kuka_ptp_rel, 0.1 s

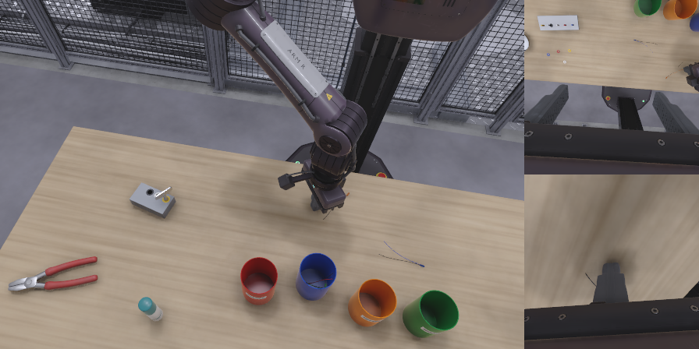R joints 96 28 -125 99 -57 0 38, 448 -134 14, 0 0 -100, -85 -53 0, 0. L joints 152 22 -138 89 -79 54 138, 498 200 409, 0 0 -100, 0 -100 0, 110. Torso joints 798. Camera 865 -199 782, -52 -8 -85, -18 98 2

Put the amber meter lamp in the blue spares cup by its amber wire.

R: PTP_REL {A1 3.06, A2 -0.52, A3 -0.81, A4 1.02, A5 -0.44, A6 1.20, A7 0.74}
R: GRIP(0.8)
L: PTP_REL {A1 0.24, A2 -0.20, A3 -0.12, A4 -0.24, A5 -0.24, A6 0.34, A7 -0.34}
SET_torso({t1 -2.3})
